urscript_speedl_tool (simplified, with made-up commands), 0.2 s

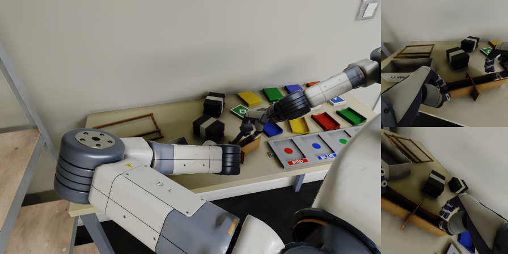R 195 609 697, -11 99 4, -57 -9 82, 9, tips 15 35 124, 23 59 125, 6 59 125, -10 40 66, -22 40 59. L 78 609 580, 36 87 35, 68 2 -73, 2, tips 15 -35 125, 16 -59 126, 6 -44 74, -10 -40 66, -22 -39 59. Base. Camera 671, -2 63 78, 100 3 0

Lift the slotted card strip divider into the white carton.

right: speedl(in_tool([-0.002, 0.000, 0.019, 0.00, 0.00, 0.00]), a=5)
right: rq_move(231)
right: set_thumb([0.000, 0.000, 0.000])
right: set_index([0.000, 0.000, 0.000])
right: set_middle([0.000, 0.000, 0.000])
right: set_ring([0.000, 0.000, 0.000])
right: set_little([0.000, 0.000, 0.000])
left: speedl(in_tool([0.000, 0.001, 0.023, 0.00, 0.00, 0.00]), a=5)
left: rq_move(250)
left: set_thumb([0.000, 0.000, 0.000])
left: set_index([0.000, 0.000, 0.000])
left: set_middle([0.000, 0.000, 0.000])
left: set_ring([0.000, 0.000, 0.000])
left: set_little([0.000, 0.000, 0.000])
set_base([0.000, 0.000, 0.00])
